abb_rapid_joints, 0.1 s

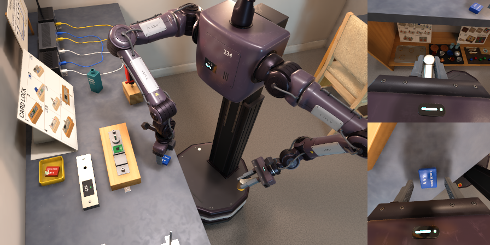R joints 93 10 -121 102 -60 -3 66, 380 -13 39, 0 0 -100, -91 -42 0, 71. L joints 6 90 -109 122 57 6 -136, 217 291 29, 73 -38 -57, -46 -89 0, 23. Torso joints 761. Base. Camera 814 510 1066, -46 -45 -77, -74 67 5
T_ROB_R: MoveAbsJ [93.2,10.1,-120.7,101.9,-59.9,-3.0,65.5], vmax, fine, tool0;
T_ROB_R: g_MoveTo 70.9;
T_ROB_L: MoveAbsJ [6.3,90.2,-109.1,122.5,57.2,6.4,-135.6], vmax, fine, tool0;
T_ROB_L: g_MoveTo 22.9;
Set_torso [760.6];
Set_base [0.0,0.0,0.0];

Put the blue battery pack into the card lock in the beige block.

T_ROB_R: MoveAbsJ [91.3,9.7,-121.7,100.0,-58.3,-4.1,64.1], vmax, fine, tool0;
T_ROB_R: g_MoveTo 61.9;
T_ROB_L: MoveAbsJ [6.3,90.3,-109.1,122.6,57.2,6.3,-135.6], vmax, fine, tool0;
T_ROB_L: g_MoveTo 0.2;
Set_base [0.0,-0.2,0.0];
